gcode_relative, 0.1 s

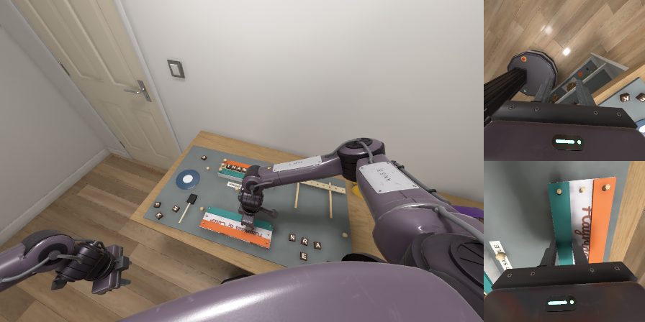R 380 -117 853, 0 0 -100, -86 51 0, 30. L 293 336 910, -1 1 -100, 99 10 -1, 47. Base. Head -14 50. Camera 130 -17 1576, 62 -16 -77, -25 -97 0

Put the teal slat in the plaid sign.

T1 G91 G1 X0.0 Y0.0 Z0.0 A0.0 B0.0 C0.0 S44.9
